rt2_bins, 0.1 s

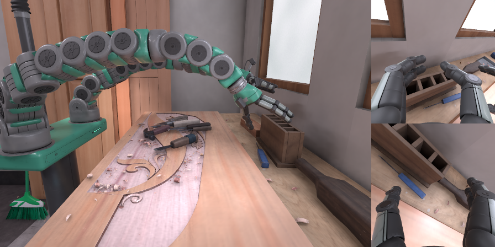R 961 -265 155, 66 9 -74, 57 -71 42, 126, tips 0 -75 146, 12 74 146, -12 74 147. L 1020 -75 247, 84 -44 -32, -40 -90 18, 28, tips 0 23 145, 12 -22 147, -12 -22 146. Camera 756 -955 333, -9 96 -26, 100 9 -1

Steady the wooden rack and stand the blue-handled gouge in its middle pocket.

0 125 129 127 118 130 139 0 128 128 128 128 128 128 128 128 128 127 132 125 128 132 132 198 128 128 128 128 128 128 128 128 128
